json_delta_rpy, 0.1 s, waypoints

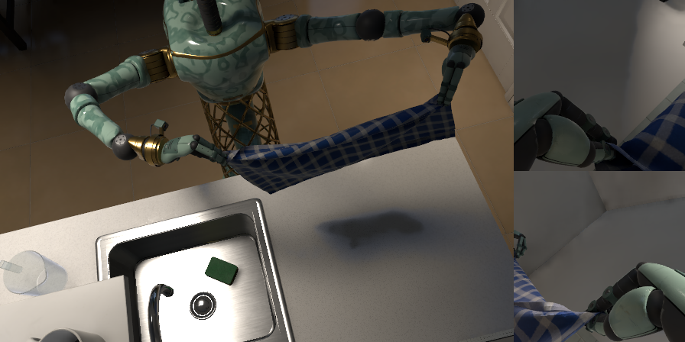R 465 -39 1408, 36 77 -53, 22 48 85, 0, tips 9 38 104, 18 39 104, 2 42 107. L 459 421 1411, 70 -43 -57, -48 30 -82, 0, tips 11 -37 105, 19 -43 106, 5 -43 106. Camera 874 36 2182, -42 -1 -91, 21 97 -11

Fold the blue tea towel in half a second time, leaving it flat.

{"right": {"position": {"x": 0.3, "y": -0.3, "z": -0.1}, "rotation": {"roll": 0.0, "pitch": 0.0, "yaw": 0.4}, "thumb": {"thumb_x": 8.1, "thumb_y": 28.8, "thumb_z": -16.1}, "index": {"index_x": -3.3, "index_y": -17.7, "index_z": -10.2}, "middle": {"middle_x": 3.2, "middle_y": -14.6, "middle_z": -8.7}}, "left": {"position": {"x": 1.1, "y": -0.2, "z": -0.6}, "rotation": {"roll": 0.0, "pitch": -0.3, "yaw": 0.0}, "thumb": {"thumb_x": 5.3, "thumb_y": -30.3, "thumb_z": -16.9}, "index": {"index_x": -3.1, "index_y": 21.1, "index_z": -11.5}, "middle": {"middle_x": -1.0, "middle_y": 11.9, "middle_z": -7.1}}}
